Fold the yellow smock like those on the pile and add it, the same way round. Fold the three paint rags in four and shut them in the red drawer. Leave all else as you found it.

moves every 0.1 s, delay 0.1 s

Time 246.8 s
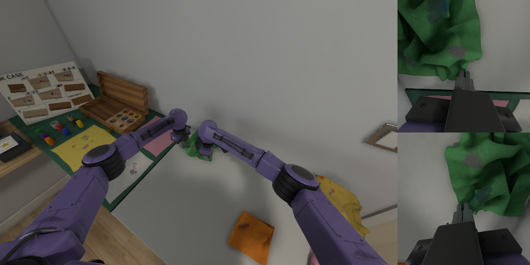C545 R512661359502600505533495594007e568600296 L479662380502600502433503426002e431594311 E506546

R501504503500500500505
R502504505
R502503506500500500509
R503503506
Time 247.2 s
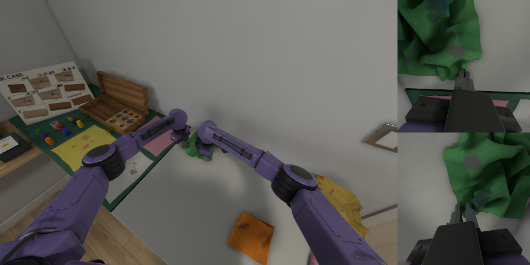C545 R512662360502600505533495594012e568600296 L479662380502600502433503426002e431594311 E506546

R503503506500500500509
R503503507
R502503507500500500509
R502503507
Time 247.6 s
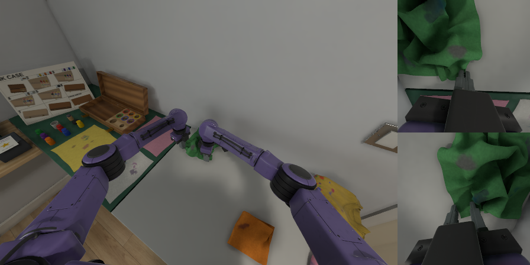C545 R513662362502600505533495594039e567599296 L479662380502600502433503426002e431594311 E506546

R502503506500500500504
hold
hold
hold
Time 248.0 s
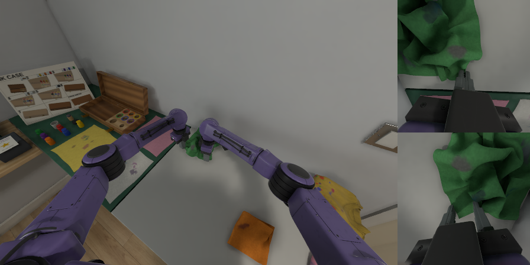C545 R513662364501600505533495594043e565599297 L479662380502600502433503426002e431594311 E506546

R502496502
R501491501500501499490
R501490496499500500490e506499500
R500494490497500501494e507503498
R501501491
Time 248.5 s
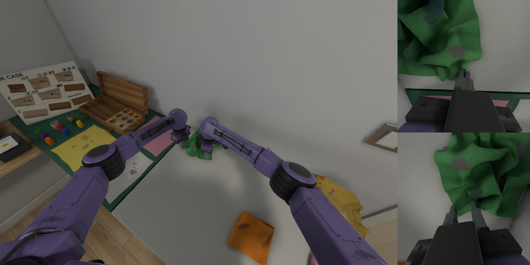C545 R514659363502600505533495594033e566598297 L479662380502600502433503426002e431594311 E506546

R500505496
R500509500
R500510501
R500510501
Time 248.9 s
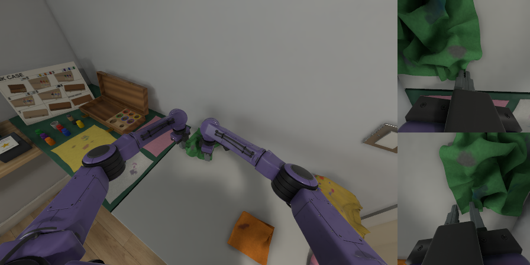C545 R514661361501600502534498594027e567599296 L479663380502600502433503426002e431594311 E506546

R500508501
hold
R500505500
hold
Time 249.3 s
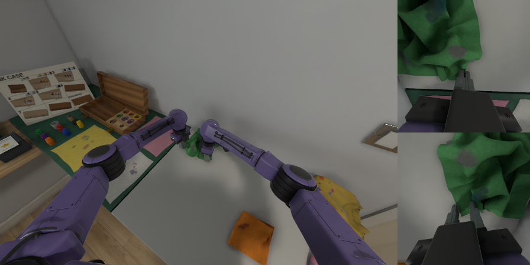C545 R514663361501600503534497594027e567600296 L479663380502600502433503426002e431594311 E506546

hold
R500505501499500500497
R500505501499500500491
R500505502
R501505502
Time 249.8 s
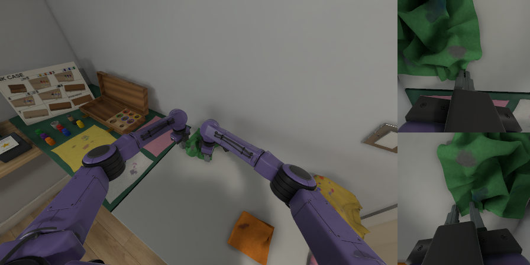C545 R514662361501600503534497594027e567600296 L479663380502600502433503426002e431594311 E506546

R501505503
R501505502499500500490
R501505502499500500491
R501505502499500500497
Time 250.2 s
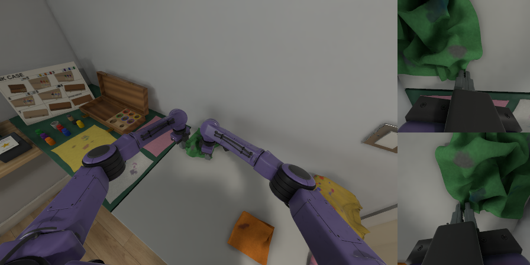C545 R514662362501600502534497594009e566600296 L479663380502600502433503426002e431594311 E506546

hold
R501506502
R502506503
hold
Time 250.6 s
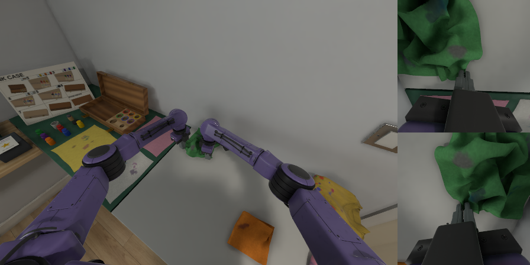C545 R514662363501600502533498594007e566599296 L479663380502600502433503426002e431594311 E506546

hold
hold
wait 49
R501502500500501500500 L499500500500499501500
R500499498500503500500 L498497498499497501500
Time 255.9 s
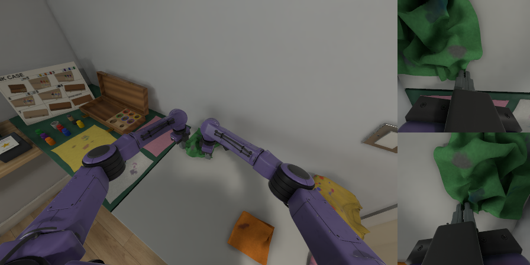C545 R514662363500600502533498594007e565599297 L479663380502600502433503426002e431594311 E506546

R500495495500504500500 L496493497499495501500
R498490493499504500495 L496489496499494500500
R498486491499505500500e507499500 L496486495499494500500e491497498
R498485491499505500500 L496486494499494500500
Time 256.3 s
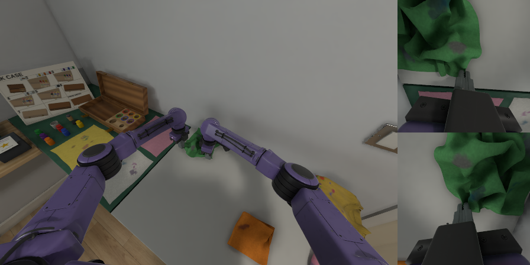C546 R514660360500600501538498593002e568599296 L478660378501600502437502422002e429593310 E506546

R498486491499506500500 L495486495499493501500
R497486491499505500500 L495487495499493501500
R497487491499505500500 L496486495499493501500
R498488491499505500500 L496487495499494500500
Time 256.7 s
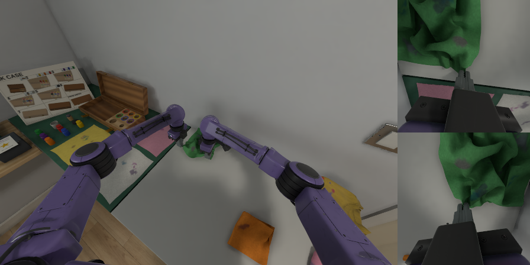C546 R513654357500600501544499590002e570597296 L476654377500600501444501417002e425591310 E506546

R498489493499505500500 L497489496499494500500
R498491494 L497491497500495500500
R499495496500502500500 L498495498
R500498498
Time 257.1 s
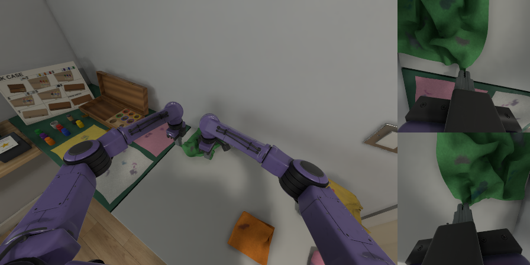C545 R512651355500600500549500587002e572595296 L475650375500600500450501413002e422588310 E506546

L500500499499499500500
L500500500
R500500500
hold
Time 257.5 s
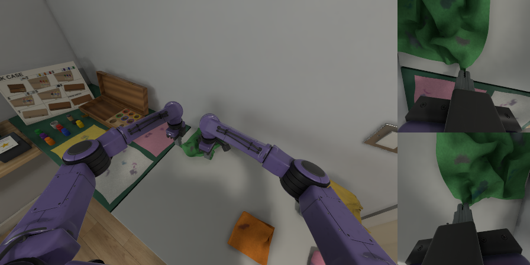C545 R512650354500600500549500587002e573595296 L475650375500600500451500413002e422588310 E506546

hold
hold
R500499499
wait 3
R499491494500501500500e503500500 L498490495
R497481488e507496500 L495480491500501500500
R496472483e510490501 L493471487
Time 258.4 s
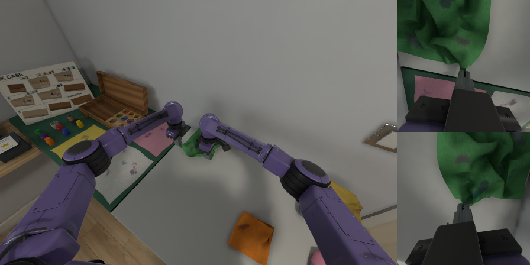C546 R512649354500600500549500587002e573595296 L475650375500600500451500413002e422588310 E506546

R495469480499501500500e510486502 L493468484500501500500e482489495
R496466478499502500500e511483502 L493466482500501500500e480487494
R496465476499502500500e511481502 L492464481499502500500e481485494
R496463473499502500500e512478501 L491462478e480482494
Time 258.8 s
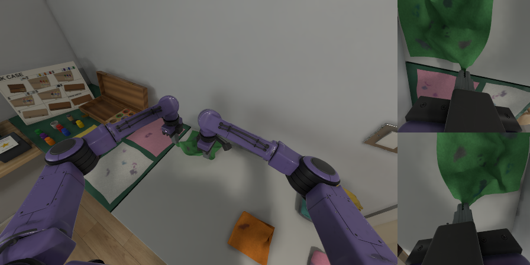C545 R510639347500600501551499586002e578591297 L472638370500600501449501414002e414584308 E506546

R495462471499502500500e510475501 L491461475499502501500e479481493
R495460468e510473501 L491460473e480480489
R496459467e508470501 L491458471e480480491
R497456466499501500500e508467499 L491455470e481476488
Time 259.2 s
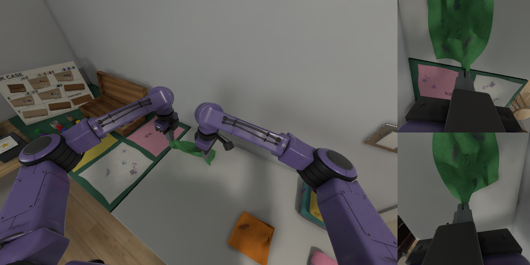C545 R509625337500600501552499585002e582582297 L469624361500600501447501415002e406577305 E506546

R497453465e508464498 L492453468e483473488
R498453463e507462496 L493454466e482473486
R498457461e506464495 L494458464499500500500e485475486
R498465460e506469494 L494466464e484481485
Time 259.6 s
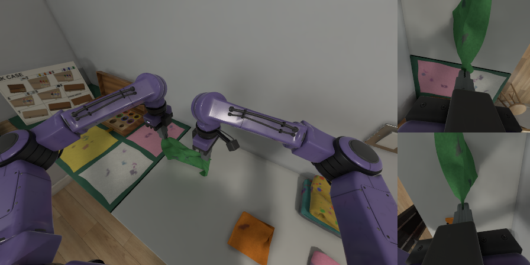C545 R507608324500600501553500585002e585570296 L466608350500600501447501415002e399568301 E506546

R497475460e505475494 L493476463
R496487461e503481495 L492488463
R494495461e501488497 L492495462
R493499461e497492499 L492500462
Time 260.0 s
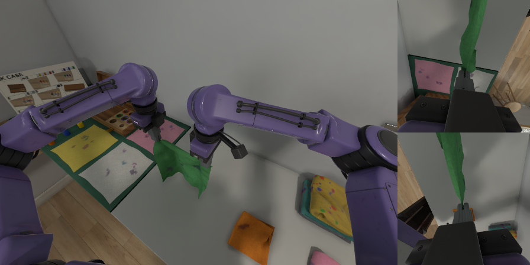C545 R506598310500600501553500585002e587560294 L463598336500600501447501415002e392562295 E506546

R492500461e497491499 L491501463
R493501463e494493500 L491501465
R493502467 L492501468
R496501479 L495501479
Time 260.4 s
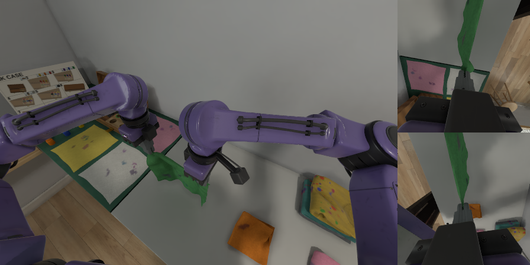C545 R503598296500600500553500585002e586557294 L460598323500600501447501415002e386562288 E506546

hold
R500500498
hold
L500500500
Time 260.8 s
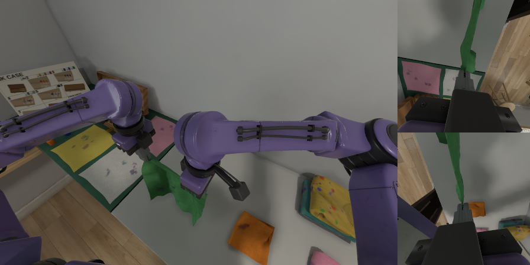C545 R502598290500600500553500585002e585556294 L458598318500600500447500415002e383562285 E506546

hold
hold
hold
hold
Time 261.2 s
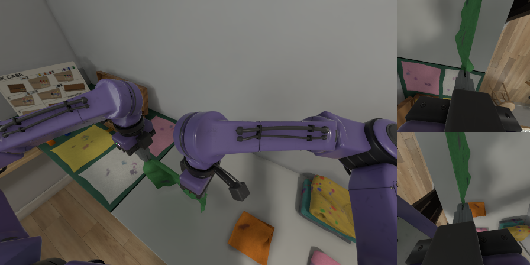C545 R502598290500600500553500585002e585556294 L458598317500600500447500415002e383562285 E506546

hold
hold
hold
hold
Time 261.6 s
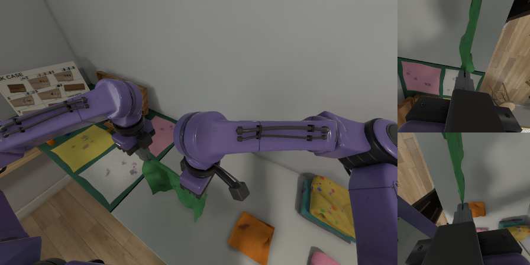C545 R502598290500600500553500585002e585556294 L458598317500600500447500415002e383562285 E506546

hold
hold
hold
hold
